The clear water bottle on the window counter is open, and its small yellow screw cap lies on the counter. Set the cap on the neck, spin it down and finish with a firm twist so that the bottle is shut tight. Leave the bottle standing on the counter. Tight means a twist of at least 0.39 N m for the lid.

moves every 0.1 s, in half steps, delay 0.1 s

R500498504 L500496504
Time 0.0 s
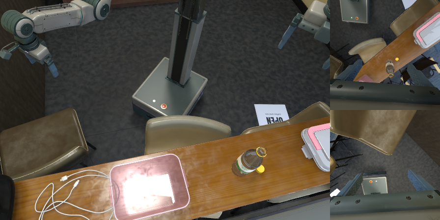C561 R389686397500600500415500552110e432665469 L594606355500600500585500448110e651549426

R500502502 L500500504
R500512502e500510498 L500510504e494508498
R500526502e500526498 L500526504e496524498
R500544504e500542498 L498544504e496542498
R498558502e500552500 L498558504e498554496
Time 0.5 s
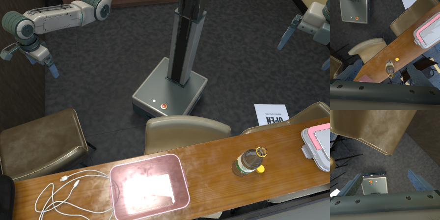C561 R389688397500600500415500552110e432668469 L594609355500600500585500448110e651553426

R498566502e500558500 L498566504e500560494
R498562502e500558500 L500562504e498560496
R500560504e500558500 L500560504e498558496
R500554504e500556498 L500552506e496552498
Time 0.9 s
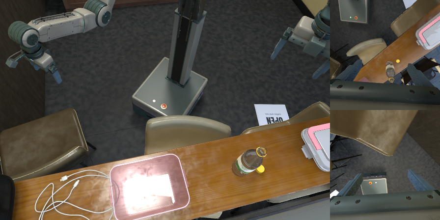C561 R389697397500600500415500552110e432675470 L594618355500600500585500448110e652560426

R500552504e500554498 L500552506e494550498
R500554504e500554498 L500554506e494552498
R500554504e500554498 L500554504e494550498
R500554502e500554498 L500554504e494550498
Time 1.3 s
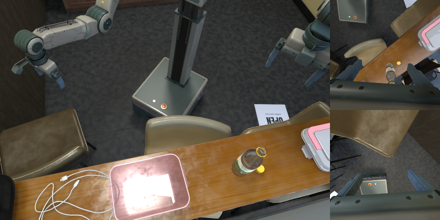C561 R389706397500600500415500552110e432684470 L594627355500600500585500448110e652570426

R500554502e500554498 L500552502e494550498
R500554502e500554498 L500552504e494552498
R498550504e498554496 L498548504e494548500
R498538504e498548494 L498538504e490538502
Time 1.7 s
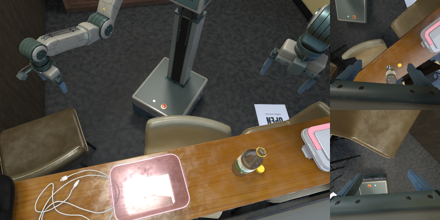C561 R389715397500600500415500552110e433693470 L594636355500600500585500448110e652579426

R498522502 L498522504
hold
hold
R500500504
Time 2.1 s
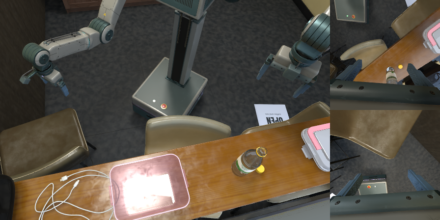C561 R389720397500600500415500552110e432699469 L594641355500600500585500448110e651584426

hold
hold
hold
L502508494500472500460
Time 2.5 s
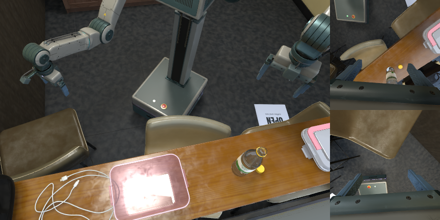C561 R389721397500600500415500552110e432699469 L594641355500600500585500448110e651584426

L505518486502444500460
L509532474504414498460
R500498502 L510542463504396498500
L510552454504382500500
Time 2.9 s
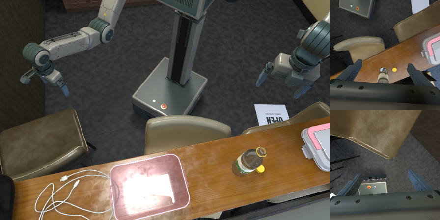C561 R389721397500600500415500552110e432699469 L595645353500600502597500476108e650584425

L512560447504372500460
L513566443506362502480
L513568441506356504500
L513570437504352504500
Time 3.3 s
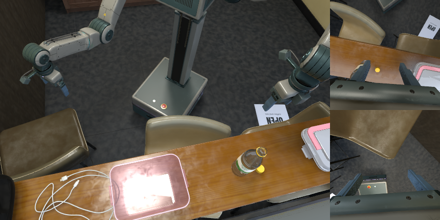C561 R389721397500600500415500552110e432699469 L597655344498600504590500544064e646585419

L513570435504352506500
L513570435502352506500
L513570435500354506500
L515570435500358506500
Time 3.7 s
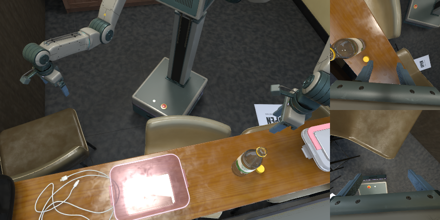C561 R389721397500600500415500552110e432699469 L599666333492600503531500595056e642587412

L515570433498362506500
L515570433498372506500
L515572435496382504500
L511574439496402504500
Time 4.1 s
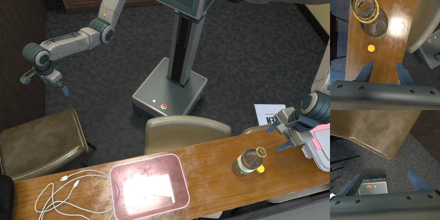C561 R389721397500600500415500552110e432700469 L601678322489599496459499591056e638590405

L510576446496424502500
L506580454496452502500
L502580462
L499574472498490500500
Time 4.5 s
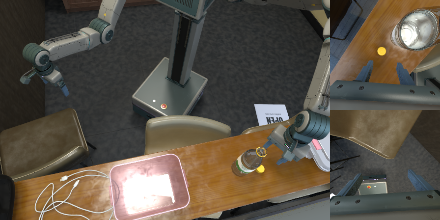C561 R389721397500600500415500552110e432700469 L603692312490599490426500567056e628594396

L497564478
L497550486
L498538490
L498524496
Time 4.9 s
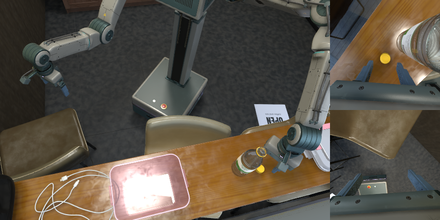C561 R389721397500600500415500552110e432700469 L602701309491599490425500566056e622597391

hold
hold
hold
hold
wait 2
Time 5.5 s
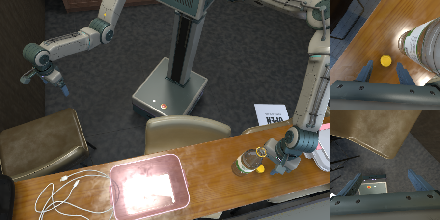C561 R389721397500600500415500552110e432700469 L602704308491599489425500566056e620598389

L500492506
hold
hold
L498494506
hold
